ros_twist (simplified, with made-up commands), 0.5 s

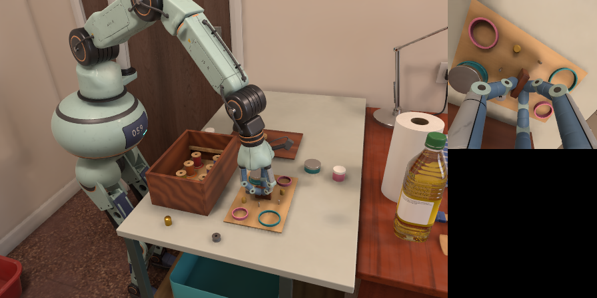R 597 -208 839, 15 1 -99, 0 -100 -1, 6, tips 0 -16 146, 6 6 143, -6 6 143. Base. Camera 794 -931 1426, -33 79 -52, 94 34 -7

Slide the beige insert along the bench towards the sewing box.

twist: {linear: {x: 0.000, y: 0.000, z: -0.003}, angular: {x: 0.00, y: 0.00, z: 0.00}}
gripper: {position: 0.000}
thumb: {thumb_x: 0.000, thumb_y: -0.035, thumb_z: 0.024}
index: {index_x: -0.001, index_y: 0.028, index_z: 0.010}
middle: {middle_x: 0.001, middle_y: 0.028, middle_z: 0.008}
cmd_vel: {linear: {x: 0.000, y: 0.000}, angular: {z: 0.000}}
